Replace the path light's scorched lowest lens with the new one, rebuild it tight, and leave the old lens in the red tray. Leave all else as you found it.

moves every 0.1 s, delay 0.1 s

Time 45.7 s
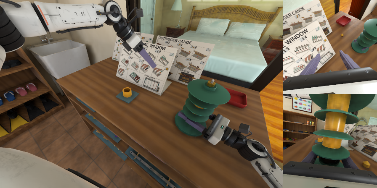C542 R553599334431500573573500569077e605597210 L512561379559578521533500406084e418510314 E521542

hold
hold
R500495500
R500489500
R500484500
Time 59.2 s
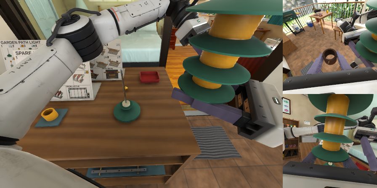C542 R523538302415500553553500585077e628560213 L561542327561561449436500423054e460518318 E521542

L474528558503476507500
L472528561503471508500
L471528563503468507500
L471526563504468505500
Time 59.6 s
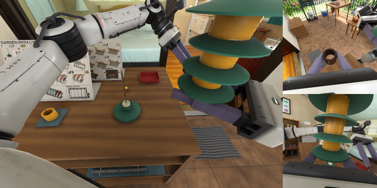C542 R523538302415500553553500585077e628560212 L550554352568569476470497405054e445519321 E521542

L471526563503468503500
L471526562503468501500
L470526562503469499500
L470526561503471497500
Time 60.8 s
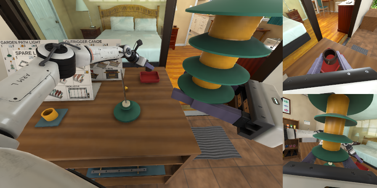C542 R523538302415500553553500585077e628560212 L513593426555560558573500431054e440538323 E521542

hold
hold
hold
hold
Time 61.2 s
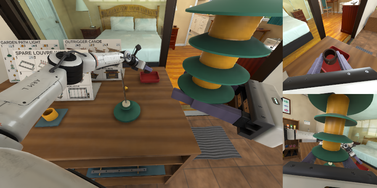C542 R523538302415500553553500585077e628560212 L513596428553559560575500434054e441539323 E521542

hold
L503512500
L505525500
L504531500
L501527501501500500500
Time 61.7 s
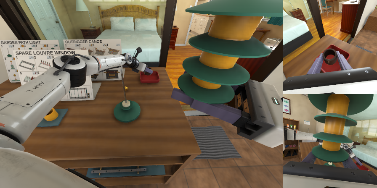C542 R523538302415500553553500585077e628560212 L514603428554560560575500433054e444546323 E521542

L500521500
L500514499
L500506499
L499501500500500500514
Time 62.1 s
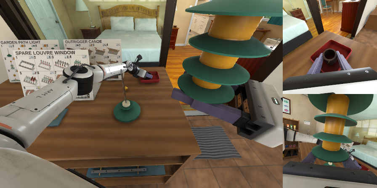C542 R523538302415500553553500585077e628560212 L514611428554559560575500433054e446551322 E521542

L499500500
L500501500
hold
hold
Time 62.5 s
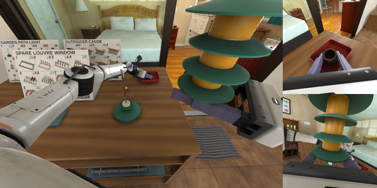C542 R523538302415500553553500585077e628560212 L514611428554559560575500433058e447551322 E521542

hold
hold
hold
L500480500
L500462500
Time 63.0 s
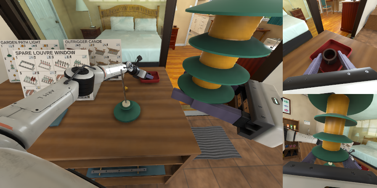C542 R523538302415500553553500585077e628560212 L514609428554559560575500433068e446549322 E521542

L497459499
L493468495500501500503
L482471486500502500500
L469473475499503500505
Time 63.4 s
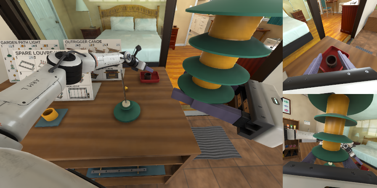C542 R523538302415500553553500585077e628560212 L510593426554559560574500433071e435535323 E521542

L459476465499504500500
L455481460500504500500
L452485458500505500500
L451488457499505500503
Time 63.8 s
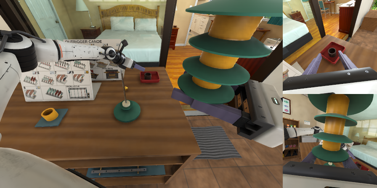C542 R523538302415500553553500585077e628560212 L491584410557559557570500429073e408523314 E521542

L450491458499505500500
L450493458499505500500
L450494459499506500500
L450495460500506500500
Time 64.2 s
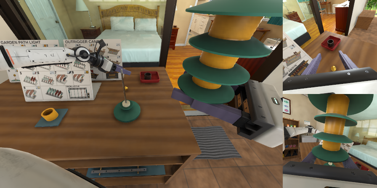C542 R523538302415500553553500585077e628560212 L470581392561559553566500424076e384527297 E521542

L448497460500505500500
L447498461500505501504
L446500461500505501500
L446501462500505500505
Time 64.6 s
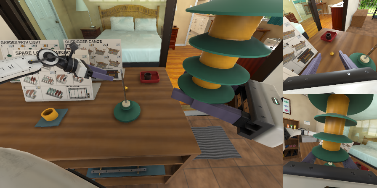C542 R523538302415500553553500585077e628560212 L447580374564559549560500420080e370541274 E521542

L446502463500505500500
L446502463499505500500
L445504463499505500500e497525460
L444506464500504500500e500523465
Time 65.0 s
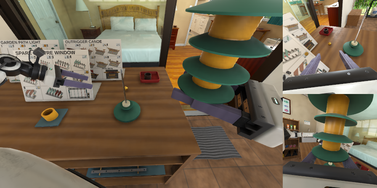C542 R523538302415500553553500585077e628560212 L424581358568559545555500417081e366553255 E521542

L443506465500504500500e502519470
L443508465500505500503e503514476
L443509466500505500500e503510481
L443510467500504500500e502506487
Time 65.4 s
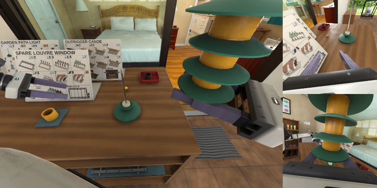C542 R523538302415500553553500585077e628560212 L400585343570558541550500413084e367561244 E521542

L443512467500504500500e500500492
L443514468500504500500e499497498
L446517470500504500500e498496505
L452519474500504500500e498494510
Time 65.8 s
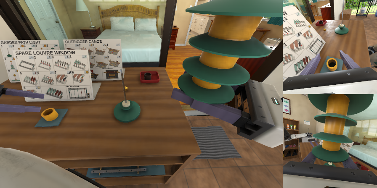C542 R523538302415500553553500585077e628560212 L377591330573557537545500411084e367561242 E521542

L468519484500503501500e498495511
L486517493500502501500e499499507
L496511498
L498504499
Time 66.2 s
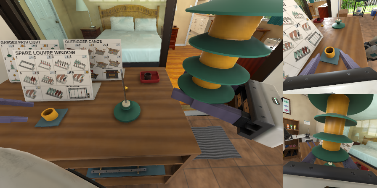C542 R523538302415500553553500585077e628560212 L369597325575557535542500409084e367560245 E521542

hold
hold
L508509505500500500495
L517518510500500500490
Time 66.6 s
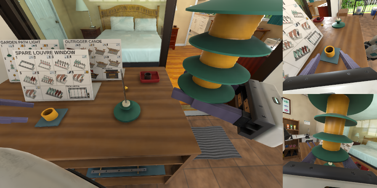C542 R523538302415500553553500585077e628560213 L370599326574557534542500409084e367560245 E521542

L521520512
L522518511
L522517510e504511498
L519515509
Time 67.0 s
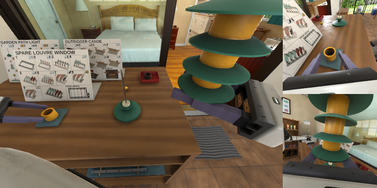C542 R523538302415500553553500585077e628560212 L379608331574557534542500409074e369564244 E521542

L511509505
hold
hold
L500500500500500500475
